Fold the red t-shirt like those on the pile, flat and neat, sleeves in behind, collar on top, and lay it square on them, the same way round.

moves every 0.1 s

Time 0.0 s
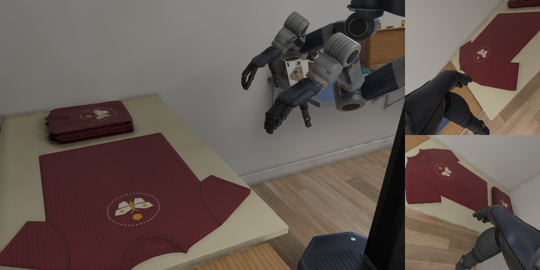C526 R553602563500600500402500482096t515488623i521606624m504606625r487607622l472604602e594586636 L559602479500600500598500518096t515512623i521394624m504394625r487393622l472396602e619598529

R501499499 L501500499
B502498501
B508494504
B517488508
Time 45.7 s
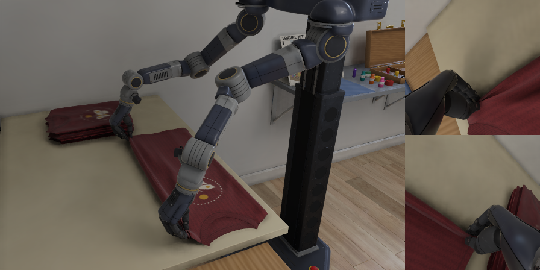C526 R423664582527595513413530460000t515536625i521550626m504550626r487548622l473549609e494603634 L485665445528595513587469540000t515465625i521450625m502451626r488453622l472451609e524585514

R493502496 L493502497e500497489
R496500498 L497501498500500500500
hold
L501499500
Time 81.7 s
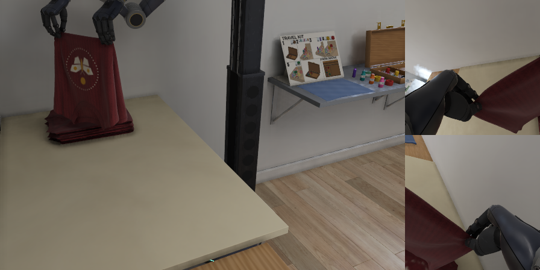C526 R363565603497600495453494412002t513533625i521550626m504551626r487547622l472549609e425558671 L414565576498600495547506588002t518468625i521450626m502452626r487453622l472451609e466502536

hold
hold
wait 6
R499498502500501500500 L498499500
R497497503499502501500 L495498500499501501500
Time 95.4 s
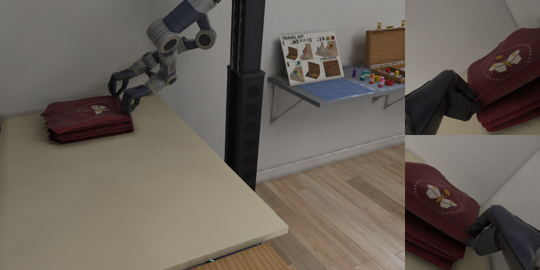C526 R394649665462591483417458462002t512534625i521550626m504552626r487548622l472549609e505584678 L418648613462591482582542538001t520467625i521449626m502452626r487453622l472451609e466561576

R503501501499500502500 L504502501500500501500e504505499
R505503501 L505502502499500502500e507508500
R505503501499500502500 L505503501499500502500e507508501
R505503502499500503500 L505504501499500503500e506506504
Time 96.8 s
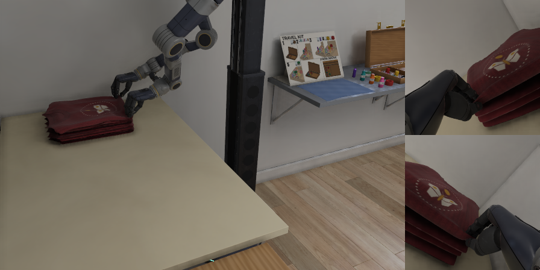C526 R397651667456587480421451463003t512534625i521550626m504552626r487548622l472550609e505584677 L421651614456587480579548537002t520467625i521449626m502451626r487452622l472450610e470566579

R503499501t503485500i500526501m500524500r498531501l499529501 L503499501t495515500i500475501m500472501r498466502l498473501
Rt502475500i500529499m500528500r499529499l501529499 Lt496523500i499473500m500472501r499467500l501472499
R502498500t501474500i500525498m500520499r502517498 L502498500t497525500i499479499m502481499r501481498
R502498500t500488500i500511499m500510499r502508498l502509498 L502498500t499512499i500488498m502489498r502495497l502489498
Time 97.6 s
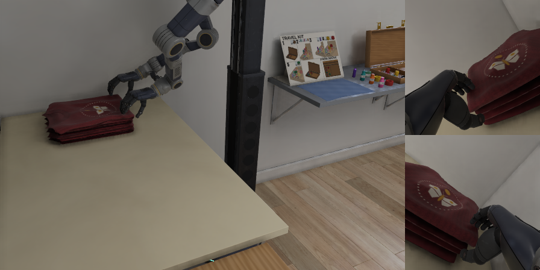C526 R398651667456588480420452463058t515510625i521583626m504583625r487584621l472585609e507583676 L422651615456588480579548537057t515490625i521417625m504417625r488417621l472415609e470566579

R503499501 L502498501
R503499501 L502498501
R502498501 L503499500
R502498500 L503499500
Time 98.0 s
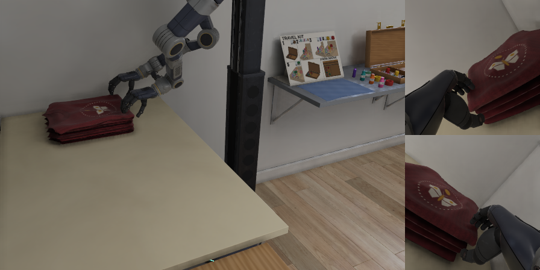C526 R399650668456588480420452463058t515511624i521583626m504583625r487584621l472585609e507583676 L423650615456588480580548537057t515489625i521417625m504417625r488417621l473414609e471566579

R502499500
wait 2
R501499500
hold
R502498500t500495500i500505500m500505500r500505500l500505500 L502498500t500505500i500495500m500495500r500495500l500495500
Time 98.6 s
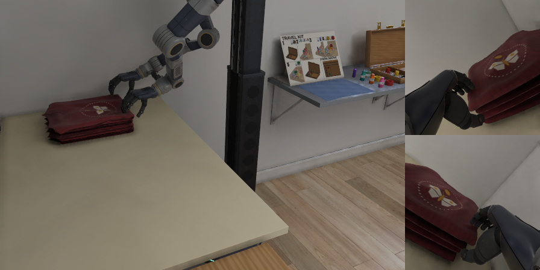C526 R399650668456588480420452464058t515511624i521583626m504583625r487584621l472586609e508583676 L423650615456588480579548537057t515490625i521417625m504417625r488417621l473414609e471566579

R503495501t500486500i500513500m500513500r500513500l500512497 L503494501t500513500i500486500m500486500r500487500l500489497
R505491502501500499500t500480499i500520499m500520500r500517500l500515494 L505491501500500499500t500518500i500481500m500479500r500482500l500484494
R507487502501500498500t500483498i500516498m500517500r500517500l501510495 L506488502501501498500t500517498m500483499r500482500
R507484502501500498500l500507496 L507485503501500498500i500493499l499492496
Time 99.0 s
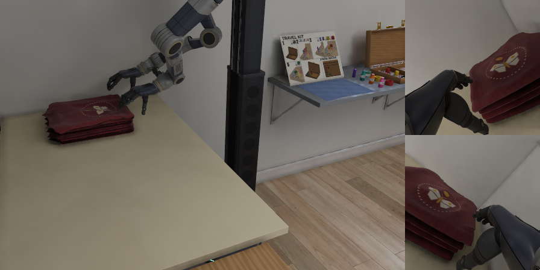C526 R401646669458589481419454463096t515490623i521604625m504604626r487604622l473600605e510582676 L425646616458589481581546537096t515509624i521397625m504396625r487395622l472398603e469565576

R507482502501500497500e509496497 L507483503501500497500i500497499m500497500
R507481502502500496500 L507481502502500497500
R506479502502500496500l499504498 L506478502502500496500e491488489
R506477502502500496500 L506477502502500495500e491487489
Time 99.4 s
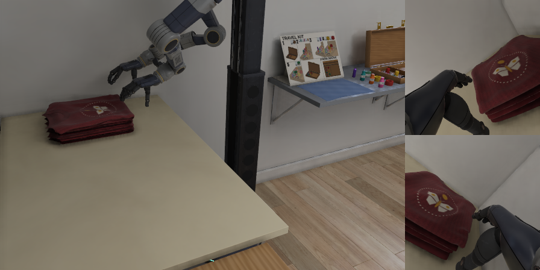C526 R404637670463591483417459462096t515488623i521601626m504606625r487606622l472603603e515580675 L428637617463591483583541538096t515512623i521395624m504394625r487393622l472395602e466561572

R506476502502500495500 L506476502502500495500e493487487
R506475502502500494500 L506475502502500494500e494487487
R505473502503500494500 L505474502503500494500e494487486
R504473501503500494500 L504474502503500494500e495487486
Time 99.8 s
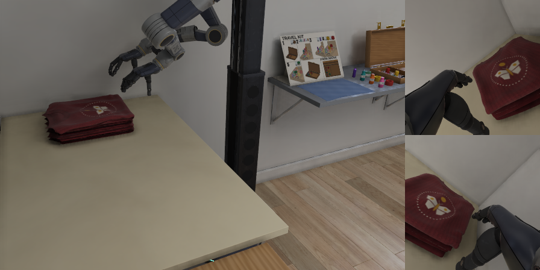C526 R406626671471595487414468460096t515488623i521601626m504606625r487606622l472605602e517579674 L430626619471595487586531540096t515512623i521395624m504394626r487393622l472395602e464555566

R504474501503500494500 L503474501503500494500e496488487
R504474501502500494500 L503473501503500494500e496488488
R503474501502500494500 L504474501502500494500e496488490
R503474501503500494500 L503475501502500495500e497489491
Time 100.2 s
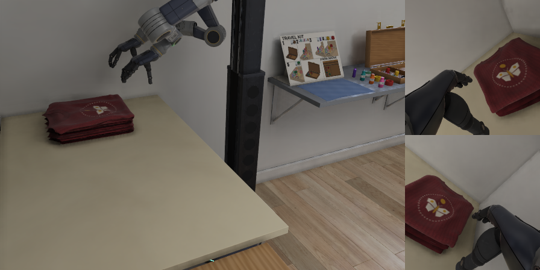C526 R407614671480598491411478459096t515488623i521601626m504606625r487606622l472605602e515580674 L432614619480598491589522540096t515512623i521395624m504394626r487393622l472395602e462549560

R503475501503500495500 L502475501503500495500e498490491
R503476501502500495500 L503476501503500495500e498490492
R502477500502500495500 L503478500502500495500
R502479500502500495500 L502480500502500496500
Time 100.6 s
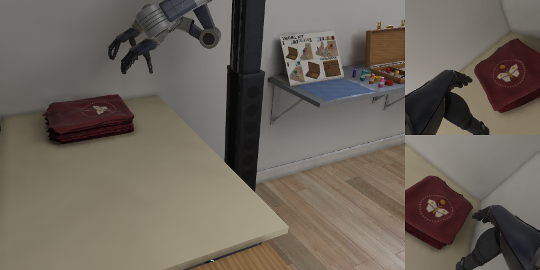C526 R408604672488599495410487459096t515488623i521601626m504606625r487606622l472605602e509582676 L432604619488599495590513541096t515512623i521395624m504394626r487393622l472395602e461545557

R502481500502500496500 L501481501502500496500
R502483500502500497500 L501483501501500496500
R502486500501500497500 L502486500501500497500
R501489500501500497500 L502489500501500498500
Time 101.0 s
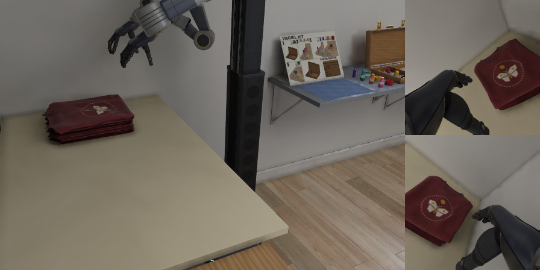C526 R409597672493600497409492459096t515488623i521601626m504606625r487606622l472605602e503585678 L433597620493600497591508541096t515512623i521395624m504394626r487393622l472395602e461543555

R501493500 L501494500
hold
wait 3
R501500500
R500500500 L501500500
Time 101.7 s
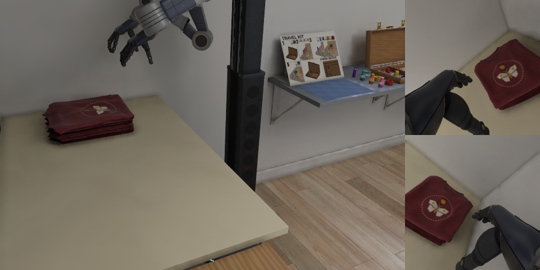C526 R409596672494600498409493459096t515488623i521601626m504606625r487606622l472605602e501585678 L433596620494600497591507541096t515512623i521395624m504394626r487393622l472395602e461543555

hold
hold
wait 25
R501502499 L501501500
R501506499e500507500 L501506500e499503500
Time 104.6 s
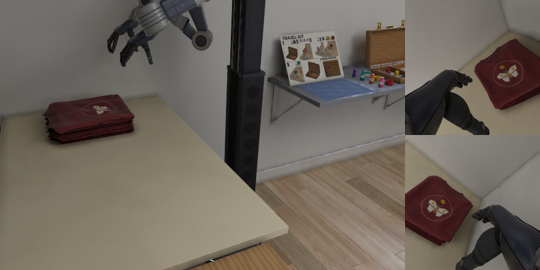C526 R409597672494600497409493459096t515488623i521602625m504606625r487606622l472605602e501585679 L433597620494600497591507541096t515512623i521395624m504394626r487393622l472395602e461543555

R502513500e499515500 L501513500e499511500
R501519500e499520500 L501519500e500519500
R501523500e501520500 L501524500e501522500
R501525500e503520499 L501526499e501522500
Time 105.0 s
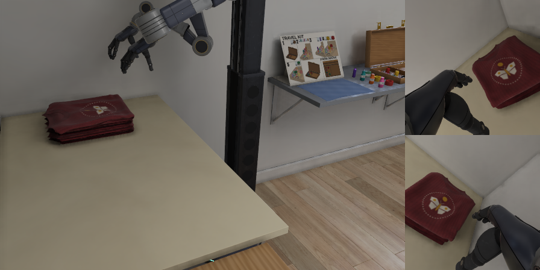C526 R409605672494600498409493459096t515488623i521602625m504606625r487606622l472605602e501593678 L433605620494600497591507541096t515512623i521395624m504394626r487393622l472395602e460550555

R502522500e501520500 L502522499e501521499
R502519500e499520501 L502519500e500520500
R501518500e498520500 L501518500e500520500
R501518500e498520500 L501518500e500520500
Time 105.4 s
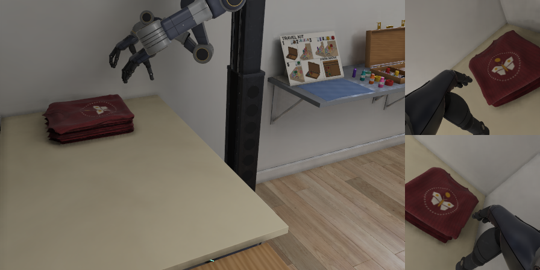C526 R409615672494600497409493459096t515488623i521602625m504606625r487606622l472605602e502602678 L433615620493600497591507541096t515512623i521395624m504394626r487393622l472395602e461559555

R501520500e499520500 L501520500e500520500
R501520500e500520500 L501520500e500520500
R501519500e499520501 L501519500e500520500
R502518500e499520501 L501518500e500519500
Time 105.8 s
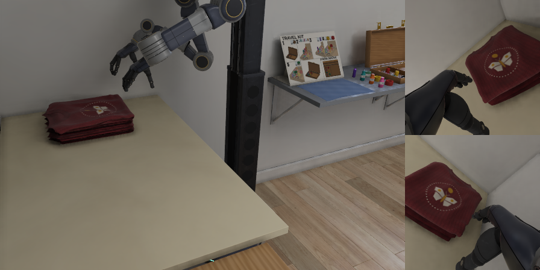C526 R409624672494600498409493459096t515488623i521602625m504606625r487606622l472605602e502611678 L433624620494600497591507541096t515512623i521395624m504394626r487393622l472395602e461568555

R502516500e497521501 L502516500e499518500
R501511500e495520501 L502511500e499515499
hold
hold
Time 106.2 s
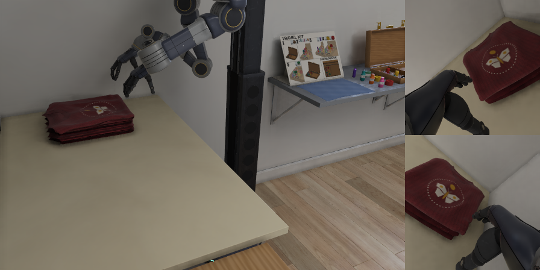C526 R409629672494600498409493459096t515488623i521602625m504606625r487606622l472605602e500618679 L433629620494600497591507541096t515512623i521395624m504394626r487393622l472395602e460575555

L501500500
hold
hold
hold
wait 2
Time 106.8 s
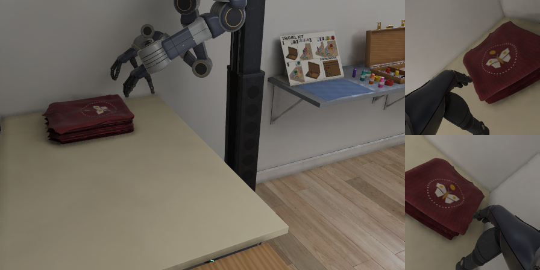C526 R409629672494600498409493459096t515488623i521603625m504606625r487606622l472605602e500618678 L433629620494600497591507541096t515512623i521395624m504394626r487393622l472395602e460574555

hold
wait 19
R498499498499502499500
R494499496498505499500
R492499494497507498500
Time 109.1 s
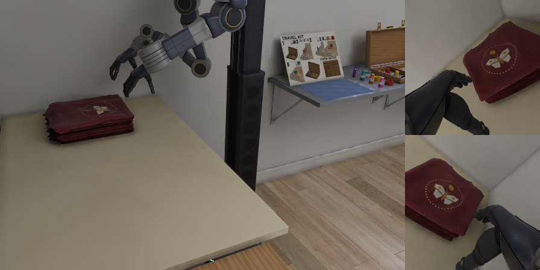C526 R407629671495600496408494462096t515488623i521603625m504606625r487606622l472605602e499618679 L433629620494600497591507541096t515512623i521395624m504394626r487393622l472395602e460574555

R490499494497508497500
R489498493497509497500
R488498493497510497500
R487498492497510497500
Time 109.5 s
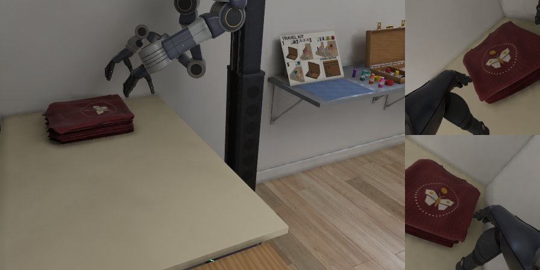C526 R402628668499600492403497476096t515488623i521603625m504606625r487606622l472605602e493619681 L433629620494600497591507541096t515512623i521395624m504394626r487393622l472395602e460574555

R486498492497511497500
R484498492497512497500
R483498492496512497500
R482498492496512496500
